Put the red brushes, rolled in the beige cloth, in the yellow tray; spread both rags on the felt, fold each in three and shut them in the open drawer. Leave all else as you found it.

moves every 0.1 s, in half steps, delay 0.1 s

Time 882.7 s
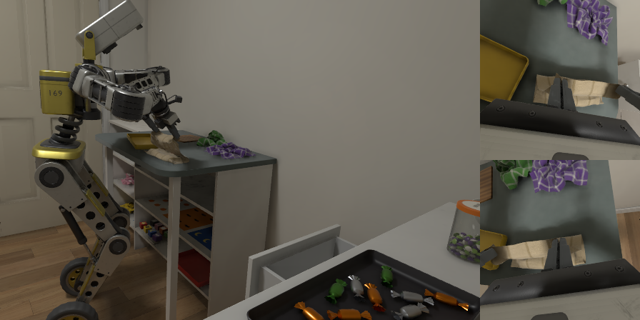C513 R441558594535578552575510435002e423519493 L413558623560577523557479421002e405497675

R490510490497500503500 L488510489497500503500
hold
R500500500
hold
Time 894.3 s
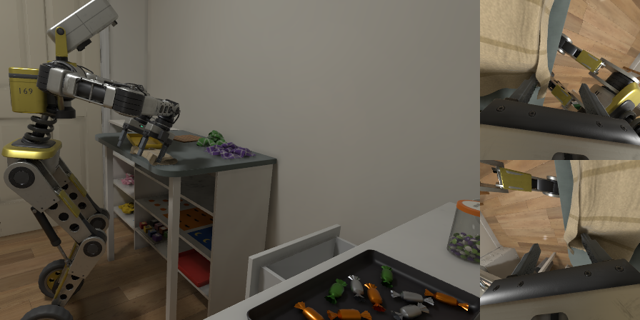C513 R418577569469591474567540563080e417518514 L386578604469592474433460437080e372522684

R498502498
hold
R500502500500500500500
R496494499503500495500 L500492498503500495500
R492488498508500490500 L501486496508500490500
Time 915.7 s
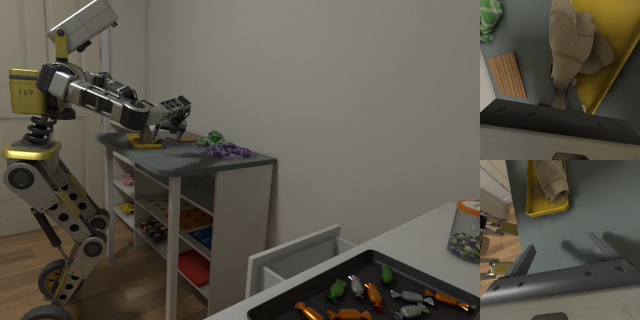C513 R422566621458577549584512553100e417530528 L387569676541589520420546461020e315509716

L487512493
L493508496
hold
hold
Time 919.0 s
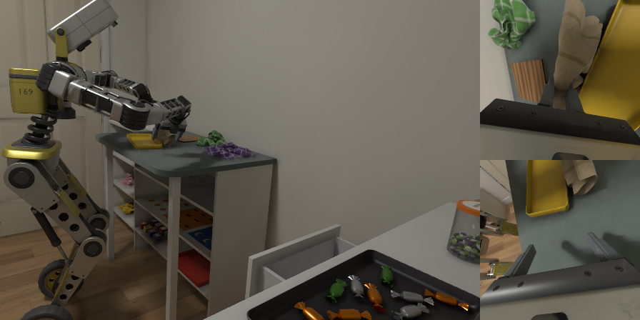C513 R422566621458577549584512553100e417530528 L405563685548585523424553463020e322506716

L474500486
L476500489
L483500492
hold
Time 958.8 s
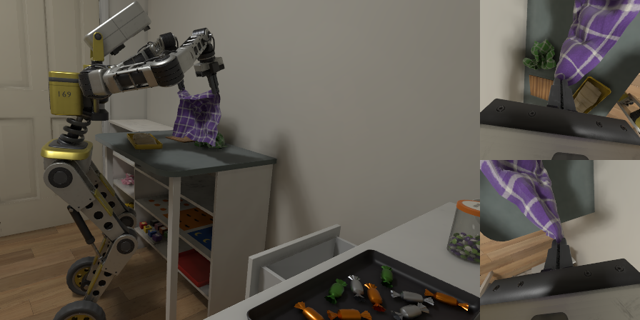C513 R480509594528593523571463560002e446492520 L436509645528593525429537440002e389468696

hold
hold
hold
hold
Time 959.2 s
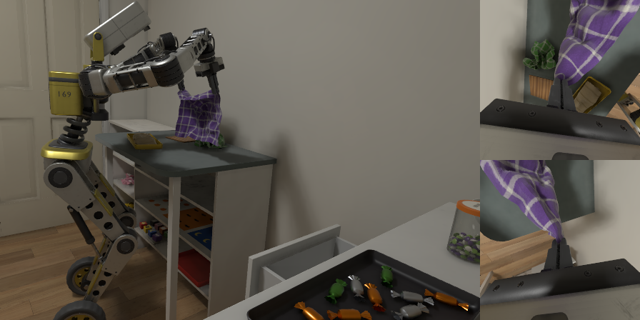C513 R480509594528593523571463560002e446492520 L436509645528593525429537440002e389468696

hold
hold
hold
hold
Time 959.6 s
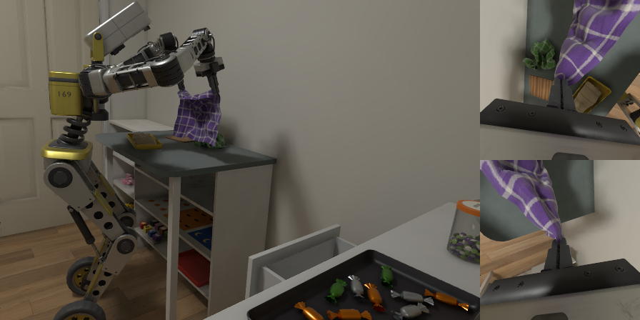C513 R480509594528593523571463560002e446492520 L436509645528593525429538440002e389468696

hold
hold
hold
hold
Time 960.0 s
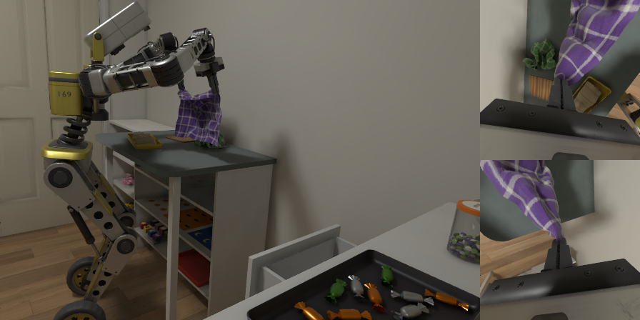C513 R480509594528593523571463560002e446492520 L436509645528593525429538440002e389468696

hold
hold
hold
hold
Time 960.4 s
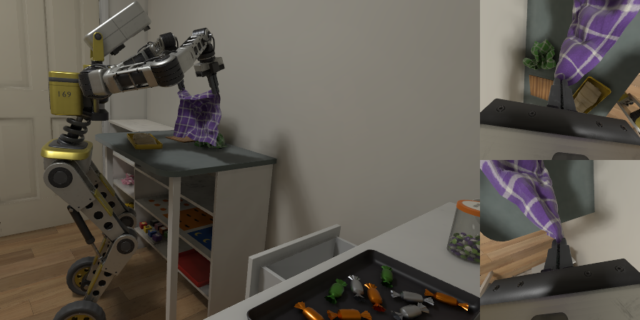C513 R480509594528593523571463560002e446492520 L436509645528593525429538440002e389468696

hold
R517500514502500498500 L512498519500500498500
R535498528503500497500 L524498540503500497500
R543498536503500497500 L532498552503500497500
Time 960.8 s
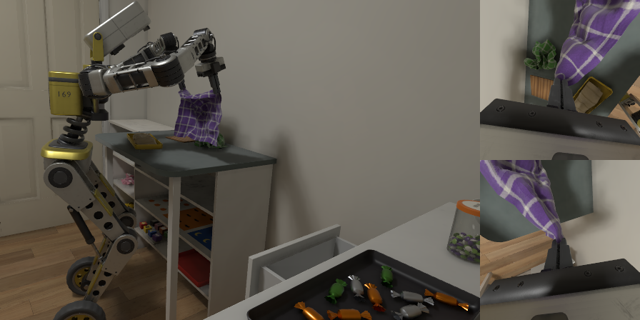C513 R482509596529593524571462559002e446492521 L438509648529592525429538440002e388468696

R541496536503500495500 L530498552503502497500
R540496533505500495500 L530496550503502495500
R542498534505500495500 L530498548503500495500
R545510537503500495500e505496532 L537508545503500495500
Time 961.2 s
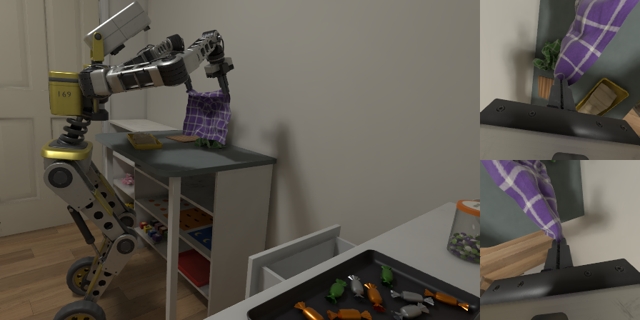C513 R491508603531591527570459558002e448492529 L444508659532591527430541442002e386471701

R547518539504500493500 L544518540505500495500
R547522539506500493500 L547524539506500493500e503512505
R543522536505500495500 L543522536504500493500
R526514522 L526514522
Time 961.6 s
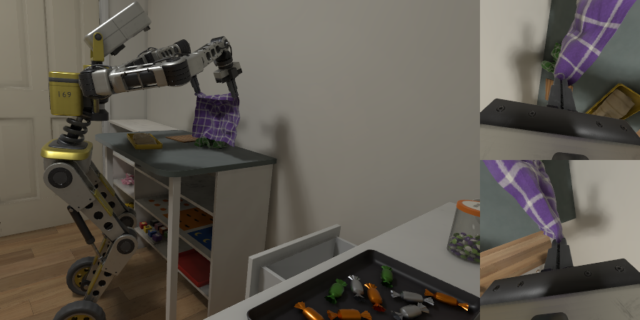C513 R501512611535589529568454557002e450492536 L453512668535589530432546443002e386475703

R508504508 L508504508
hold
hold
L500500500502500500500
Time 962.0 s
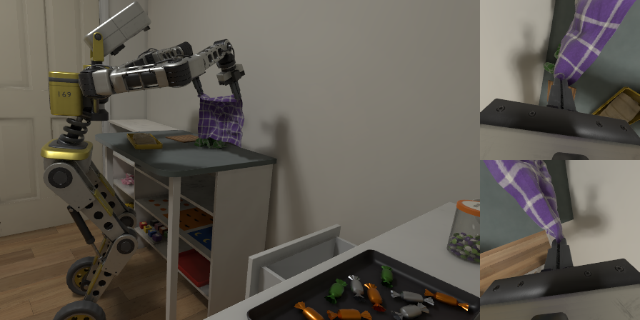C513 R503513613536589530568453557002e450493539 L456513669536588530432547443002e386476704

hold
hold
L500500500
hold
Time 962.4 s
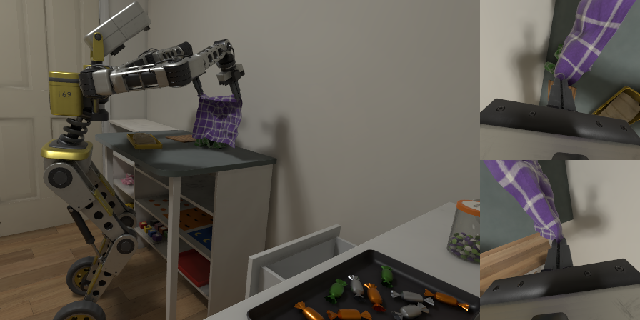C513 R503513613536588530568453557002e450493539 L456513670536588530432547443002e386476704

hold
hold
hold
hold
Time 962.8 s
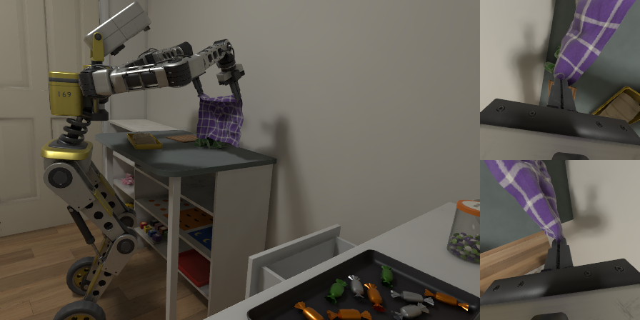C513 R503513613536588530568453557002e450493539 L456513670536588530432547443002e386476704

hold
hold
hold
hold
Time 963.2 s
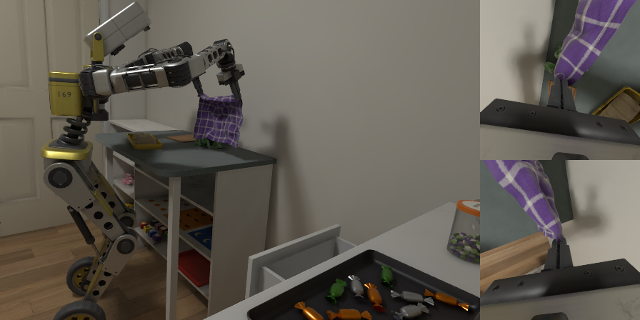C513 R503513613536588530568453557002e450493539 L456513670536588530432547443002e386476704

hold
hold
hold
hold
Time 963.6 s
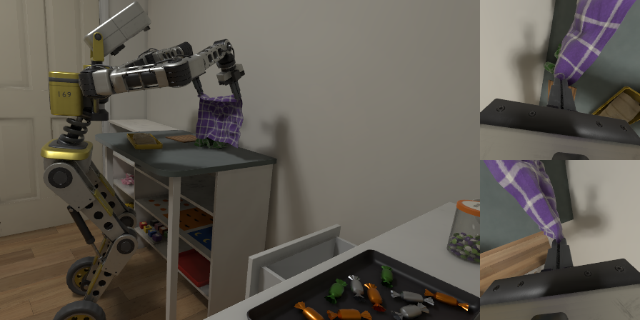C513 R503513613536588530568453557002e450493539 L456513670536588530432547443002e386476704

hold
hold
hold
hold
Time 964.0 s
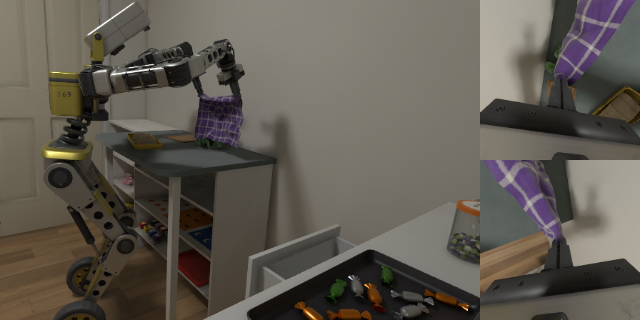C513 R503513613536588530568453557002e450493539 L456513670536588530432547443002e386476704

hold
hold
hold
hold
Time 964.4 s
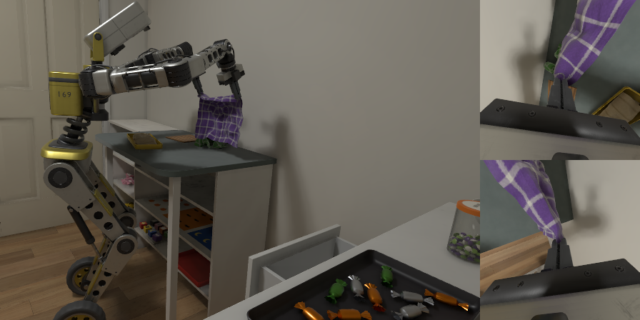C513 R503513613536588530568453557002e450493539 L456513670536588530432547443002e386476704

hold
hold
R497516495 L495516497498500502500
R492530490500500502500 L487532493
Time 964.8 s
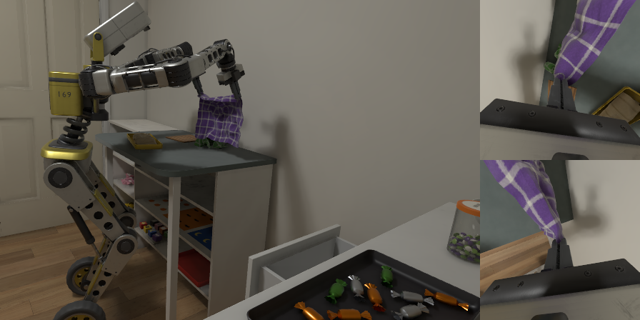C513 R503513613536588530568453557002e450493539 L456513669536588530432547443002e386476704

R491538486497500503500 L485538493497500503500
R489536485497500503500 L483536492
R482530482497500503500 L478530487497500505500
R473524476497500505500 L472524477497500505500
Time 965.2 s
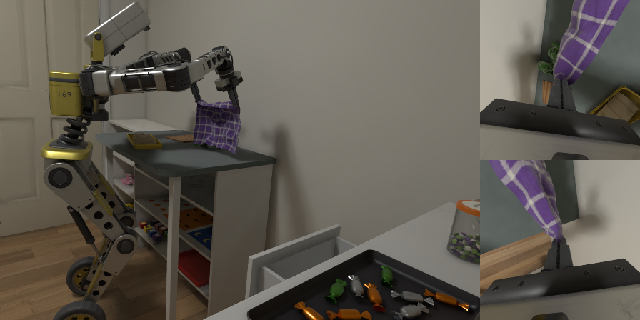C513 R500521610534590529569456558002e450497535 L452521668534590528431544443002e386479706

R467520474495500505500 L469520473497500505500
R467520474495500505500 L467520472497500505500
R469520473495500505500 L467520474495500505500e500498498
R467524472497500505500 L467522472495500505500
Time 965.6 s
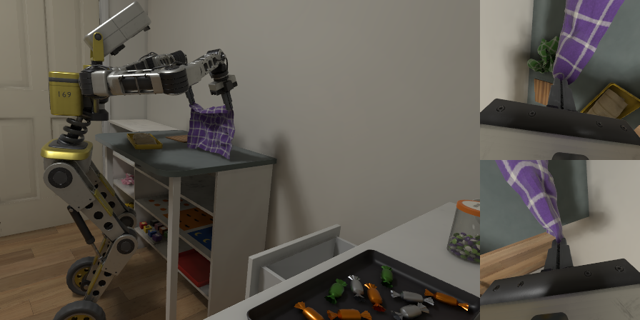C513 R494526605531592526570460559002e449499529 L446526662530592526429540441002e386480706

R460534467494500507500 L460534467494500507500
R453546461492500508500 L453546461494500509500
R450552458492500510500 L450552458492500510500
R450552458494500511500e484512460 L448552458492500510500
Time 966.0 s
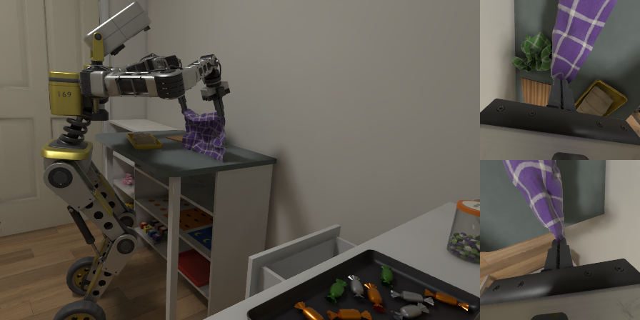C513 R485534597526594521572466560002e447502522 L437534655526594522428534440002e387481706

R450552458492500510500 L448552458492500510500
R450550458492500510500 L449552460492500510500e516516491
R453552461492500510500 L455552461492500510500e516512493
R457552464494500509500 L459552464492500508500e518520492
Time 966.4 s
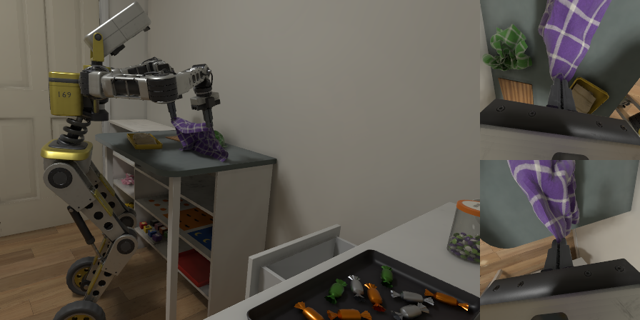C513 R474545588519597516574475562002e444506513 L426545646519597516426525438002e390485705

R460552467494500509500 L460550467492500508500
R460550469492500508500 L458550468494500509500
R460550469492500508500 L458552468494500509500
R460552467492500508500 L460550467492500508500
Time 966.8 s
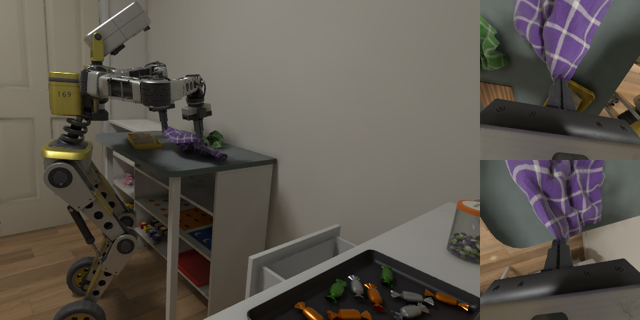C513 R465556581513599511576483563002e440509507 L417556639513599512425517437002e395490703

R461552465494500509500 L460550467492500508500
R460550467494500509500 L460550467492500508500
R462544469494500509500 L462544467494500509500
R463540471494500509500 L463540471494500507500
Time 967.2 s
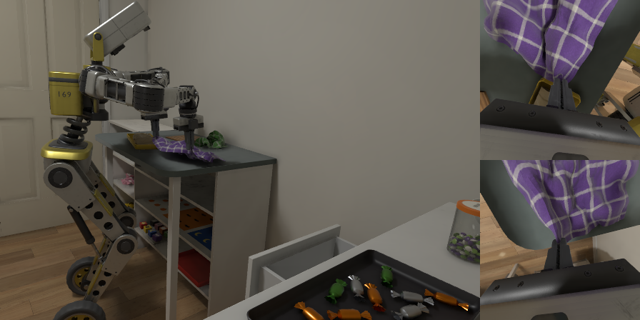C513 R457567574507600506576491564002e436513501 L409567631506600506424509436002e399497699

R465538472494500507500 L465538472495500505500
R465536472494500507500 L463538471494500507500
R466536470494500507500 L466536470494500507500e517528477
R466536470495500505500 L465534472495500505500e518524475
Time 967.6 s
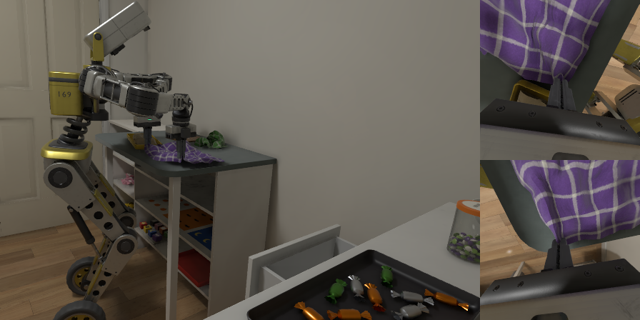C513 R449575568502600502577497564002e433515497 L401575625502600502423503436002e403504695

R467528474 L469526475497500503500
R472518477 L470518477
R474512478 L474514478
R474514478 L476512480
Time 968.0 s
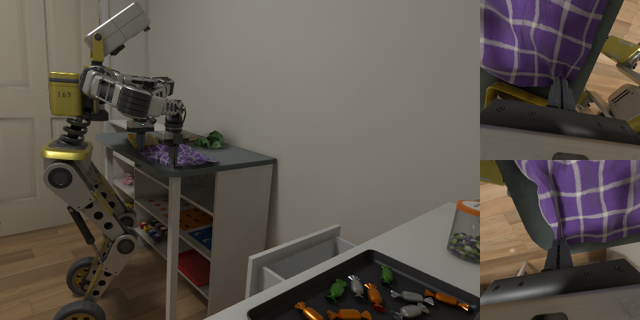C513 R443579563501600501577499564002e428516493 L394580620500600501423500436002e407509689

R485514486 L485506486
hold
hold
hold
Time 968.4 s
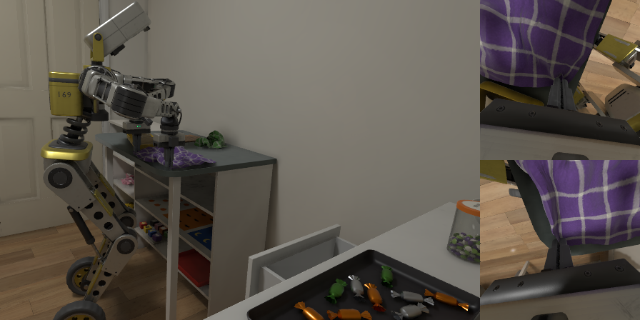C513 R440581560501600501577499564002e425516490 L392581618500600501424501436002e409511685

hold
R497488497
R495478495 L500500500498502502500
R493474494498500502500
R495478495 L500498500498500500500
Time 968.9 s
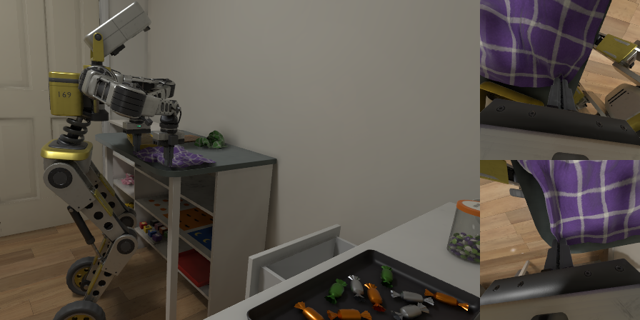C513 R440579560501600501577499564002e425516489 L392581618500600500423500436002e409511686

R502494502 L500500500
R510512508
R514524511 L500502500
R514524511500500500515 L500502500500500500516
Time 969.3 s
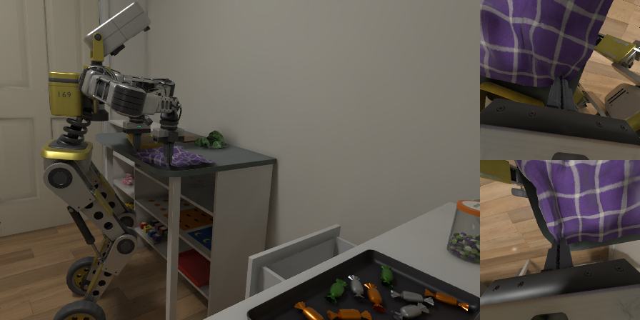C513 R440578560500600499577500564002e425515490 L392581618500600499423500436002e408511686

R507516508
R502510500500500500519 L500502500500500500526
L500502500
R498498500500500500504 L500500500500500500504
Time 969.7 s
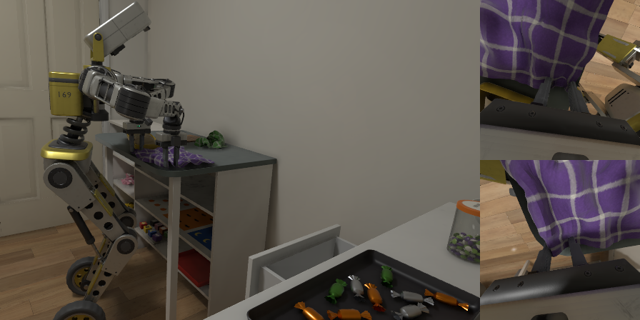C513 R442581562500600499577501564032e427517492 L392581618500600500423500436032e408511686

R502482502500502500500 L503482503500498500500
R505464503500504500504 L507464508500496500504
R507456506500504500500 L506456510500496500500
R508454508500506500500e508478502 L508456512500494500500
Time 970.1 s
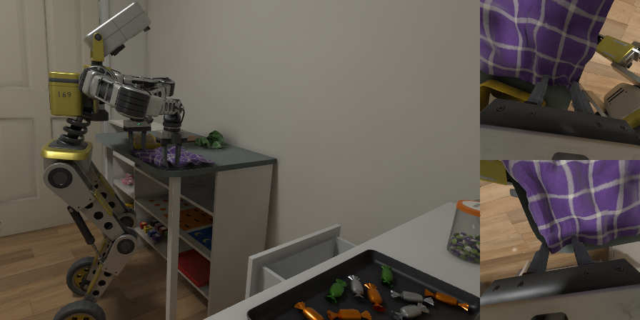C513 R442577562500600499578501563043e427516492 L393578618500600500424500435044e408509688

R513446515502510498500 L516450520502488498500
R517434524503514497500 L522446529503482495500
R520428529503516497500 L526444532503480495500
R520428529503516497500 L527442535503478495500
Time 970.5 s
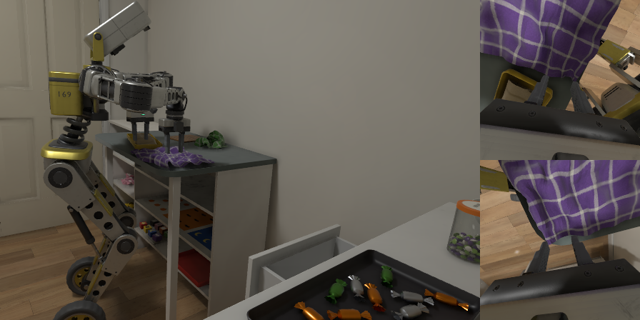C513 R445566565501600501582499557043e430512494 L396567622502600501430502429044e405501693

R523428528505518497500 L528442533504478493500
R521428527505518497500 L526442532504478493500
R521428527505516497500 L526442532504478493500
R521430527502516498500 L525442534503478495500
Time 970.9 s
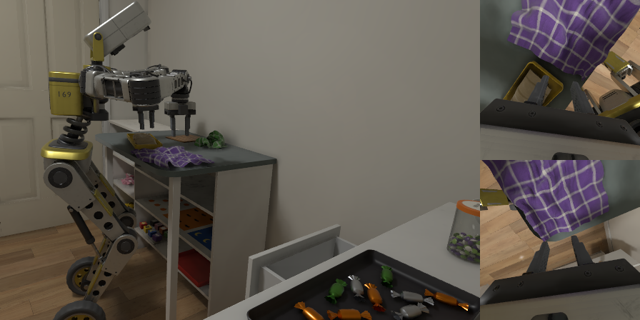C513 R449550571504600503589495546043e435507499 L401555630507600504442507419044e398493699

R523430528502516498500 L525442534505480495500
R521434527503516497500 L526448532505480495500
R513458517 L516468520503488497500
L505488507500496498500
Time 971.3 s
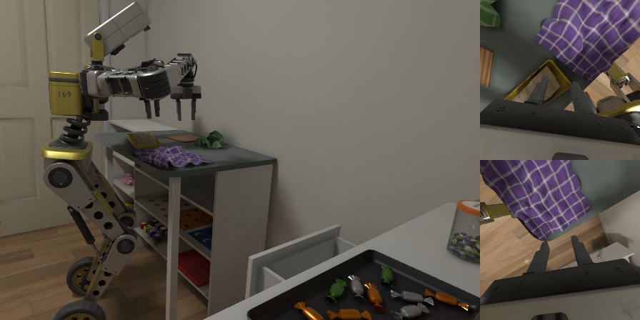C513 R454535577506600505593493535043e440502506 L407542637510599508456511411044e392487704

hold
R500500498
R500504498 L500506498
R497530497500494502500e494506490 L500526490500508502500e509506496
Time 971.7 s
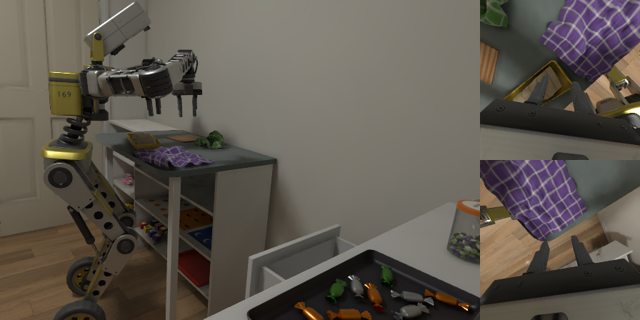C513 R454533577506600505594492534043e440501507 L407541638510599508458512410044e391486705

R493560494498488502500 L498548481497518505497
R489576494497484503500 L497560477496522507500
R489576494497482503497 L497562475497522505500
R490576492497482503500 L497560475497522505500
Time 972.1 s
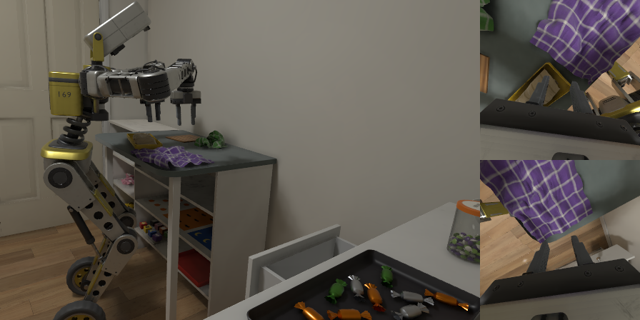C513 R453541577505600504592493540043e439505505 L407548635508599506450510414041e394490703

R492574492498484502500 L497560477496522507500
R491574494496484501500 L499560477496520507500
R491574494495484503500 L499560477497520505500
R489574494497484503500 L497560477497522505500
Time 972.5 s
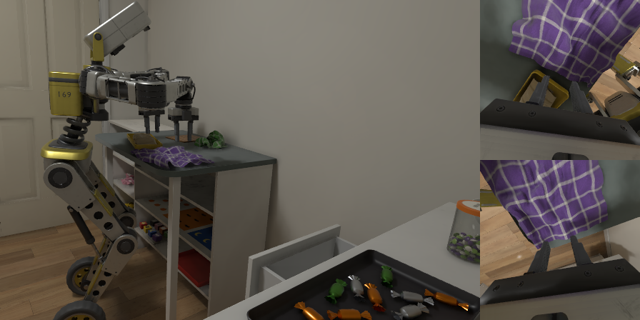C513 R451560575503600502585497552040e438511503 L406562629504600503435504424041e399499699

R490572492497484503500 L496558479497520505500
R491560494498488502500e497514497 L498552483497514503500
R494548499500492500500 L498544489500508502500
R496540499 L498540491500504500500
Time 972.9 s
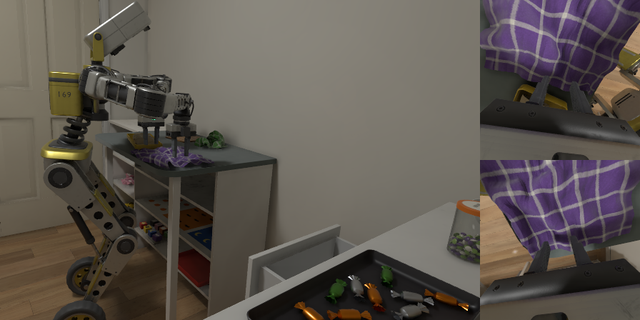C513 R449575573500600500579500562040e437517503 L406575625500600500425500434041e403507696

R494538499500496500500 L499536494500504500500
R496524499 L499524496e504510493
R498508500500498500497 L500508498500500500497e503498497
R500500500500500500509 L500500500500500500508
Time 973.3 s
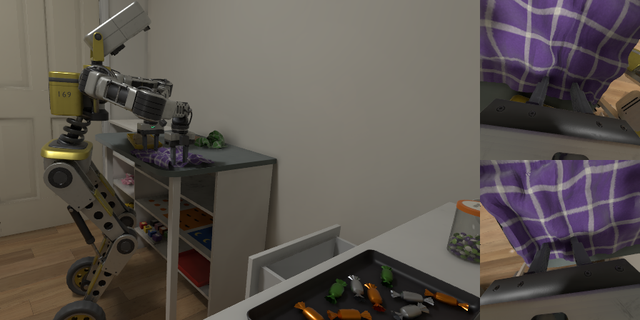C513 R448582573500600500577500564040e436519503 L406582624500600500423500436041e404511694

hold
R500498500
hold
hold
hold
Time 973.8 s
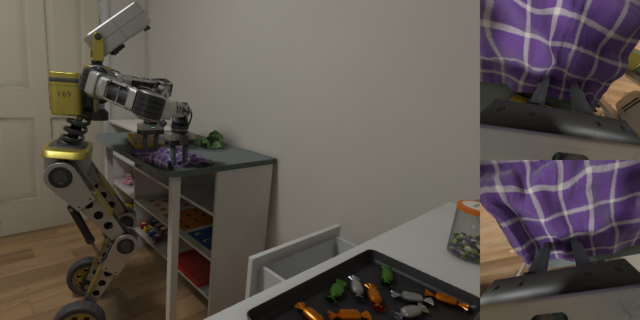C513 R448582573500600500577500564039e436519502 L406582623500600500423500436039e404511694

hold
R500502500 L500502500
R500504500 L500504500
R500506500 L500504500
R495506495 L495504497
R487504487 L484504490
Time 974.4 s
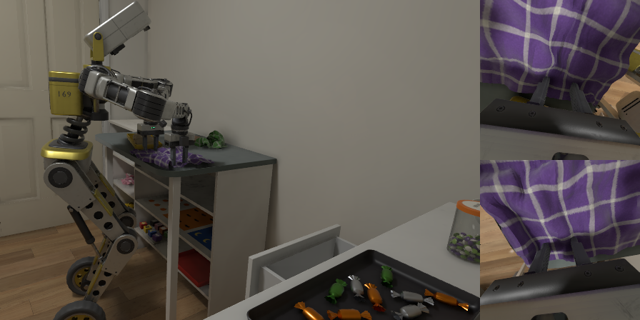C513 R448583573500600500577500564039e436519502 L406583623500600500423500436039e404511694

R480506481 L475504484
R477504476 L471502483500500500500
R477504476 L471502483
R477504476 L473504484
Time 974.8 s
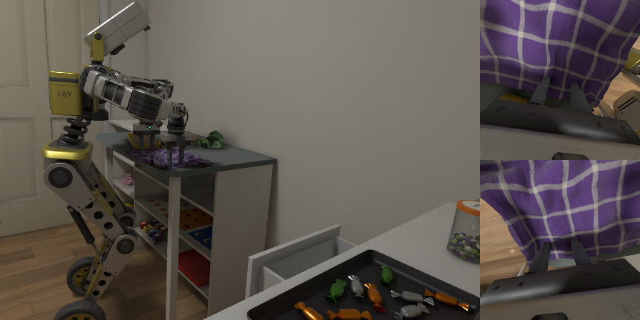C513 R444583570500600500577500564039e434519499 L401583621500600501423501436039e406512691

R477504476 L473504484
R477504476 L471504483
R476504478 L471504483
R476504478 L471504483
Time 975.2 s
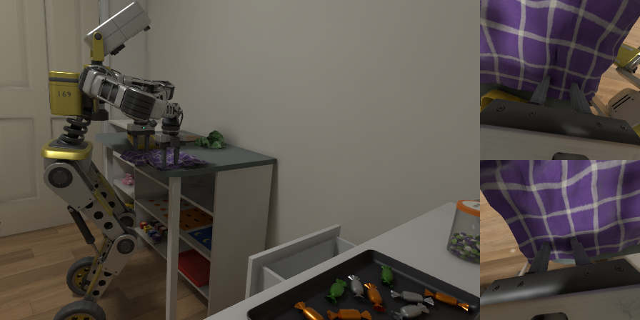C513 R440583565501600500577500564039e430518495 L396583617500600500423501436039e408514688

R480504481 L476504487
hold
L495504497
hold
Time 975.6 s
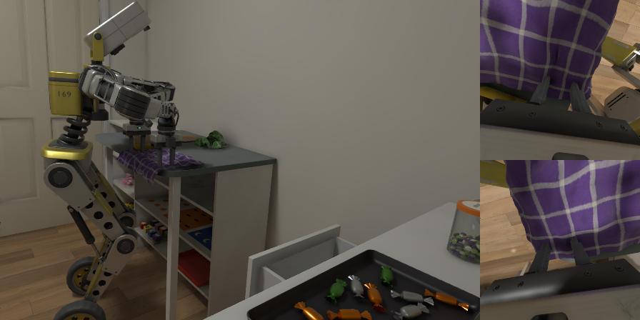C513 R437583563501600500577499564039e427517492 L393583615500600500423501436039e409515684

hold
hold
hold
hold
